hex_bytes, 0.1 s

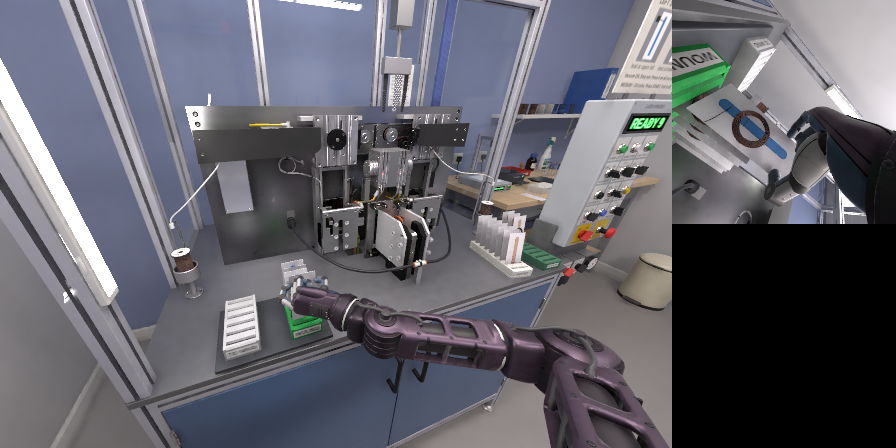R -75 334 408, -34 -5 94, -94 0 -34, 32, tips 13 9 92, 13 69 92, 5 38 53, -9 36 47, -18 35 43. Base. Head -20 26. Camera 496, 0 44 90, 100 0 0

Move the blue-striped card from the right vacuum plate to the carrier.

81D8027FE800800800CA6800800800800800800800800800800800800800800800800800800800800
